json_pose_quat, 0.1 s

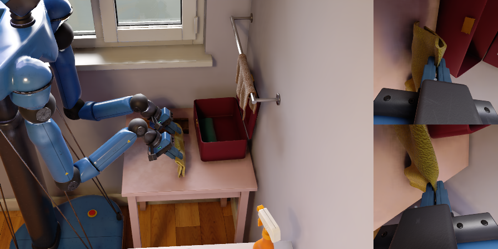R 526 -38 113, 69 0 -73, 73 1 69, 7. L 527 116 112, 69 0 -73, 73 1 69, 7. Base. Camera 495 -1392 1468, 4 75 -66, 100 -5 0
{"right": {"position": [0.526, -0.038, 0.113], "rotation": [0.262, 0.654, 0.660, 0.260], "gripper": 0.007}, "left": {"position": [0.527, 0.116, 0.112], "rotation": [0.262, 0.655, 0.659, 0.260], "gripper": 0.007}, "base": [0.000, 0.000, 0.000]}

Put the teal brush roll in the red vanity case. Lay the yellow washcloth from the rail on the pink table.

{"right": {"position": [0.509, -0.038, 0.102], "rotation": [0.263, 0.654, 0.658, 0.265], "gripper": 0.005}, "left": {"position": [0.510, 0.116, 0.102], "rotation": [0.266, 0.654, 0.658, 0.262], "gripper": 0.006}}
